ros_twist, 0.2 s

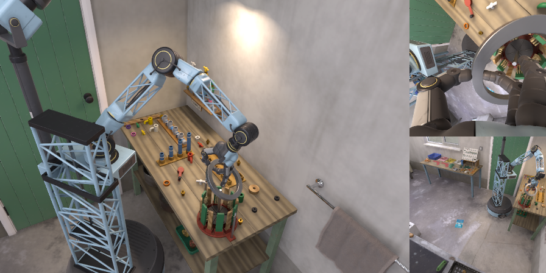R 179 -533 350, 1 51 -86, 0 -86 -51, 16, tips 0 -22 157, 30 95 176, 0 17 160, -30 94 176. Base. Camera -801 -874 1291, 75 29 -59, 39 -92 5

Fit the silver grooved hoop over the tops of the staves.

twist: {linear: {x: -0.024, y: -0.035, z: -0.122}, angular: {x: 0.00, y: 0.00, z: 0.00}}
gripper: {position: 0.001}
thumb: {thumb_x: 0.000, thumb_y: 0.000, thumb_z: 0.000}
index: {index_x: 0.000, index_y: 0.000, index_z: 0.000}
middle: {middle_x: 0.000, middle_y: 0.000, middle_z: 0.000}
ring: {ring_x: 0.000, ring_y: 0.000, ring_z: 0.000}
cmd_vel: {linear: {x: 0.000, y: 0.000}, angular: {z: 0.00}}
